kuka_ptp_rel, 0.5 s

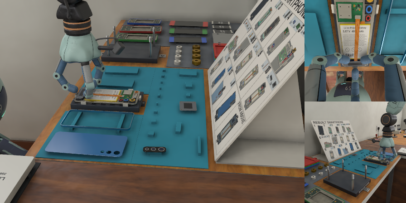R joints 8 10 135 2 24 110, 307 -47 23, 0 -1 -100, -49 -87 1, 30, tips 0 -23 133, 20 11 133, -20 12 133. Torso joints 155. Base. Camera 559 -768 399, -11 87 -47, 99 12 0

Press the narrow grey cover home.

PTP_REL {A1 0.02, A2 -0.93, A3 -0.15, A4 -0.07, A5 1.09, A6 0.06}
